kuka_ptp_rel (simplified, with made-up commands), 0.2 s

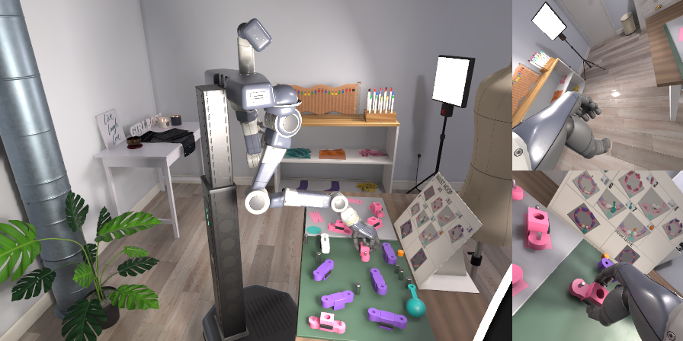R joints -5 -18 23 97 -3 -45 17, 361 -345 35, 0 0 -100, 87 -49 0, 32, tips 15 23 124, 24 69 125, 6 69 125, -10 40 64, -21 39 57. L joints 33 13 39 109 26 -103 -59, 303 471 212, 0 0 -100, -100 -8 0, 49, tips 15 -15 124, 21 -79 125, 4 -79 125, -12 -79 122, -28 -81 109. Torso joints 693. Base. Camera -400 -1278 849, 31 87 -38, 94 -35 -4

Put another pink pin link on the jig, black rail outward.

R: GRIP(16.6)
R: SET_thumb({thumb_x -0.7, thumb_y 0.8, thumb_z -1.2})
R: SET_index({index_x -0.6, index_y -1.4, index_z -1.0})
R: SET_middle({middle_x 0.1, middle_y -2.2, middle_z -1.2})
R: SET_ring({ring_x 0.1, ring_y 0.2, ring_z -2.7})
R: SET_little({little_x 0.0, little_y 1.0, little_z -1.2})
L: GRIP(48.8)
